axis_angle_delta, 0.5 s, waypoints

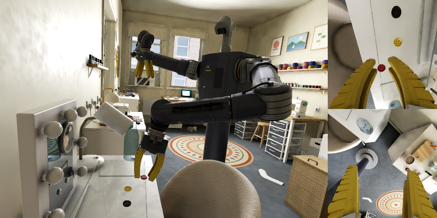R 429 -284 453, 0 0 -100, 15 -99 0, 110. L 665 219 97, 24 -3 -97, 87 -43 23, 31. Camera 952 737 446, -56 -82 -16, -83 55 7

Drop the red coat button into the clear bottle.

right position: 0.0 0.0 0.0
left position: -0.2 0.1 -1.6; rotation: -0.99 0.13 0.09 0.1; gripper: 3.0
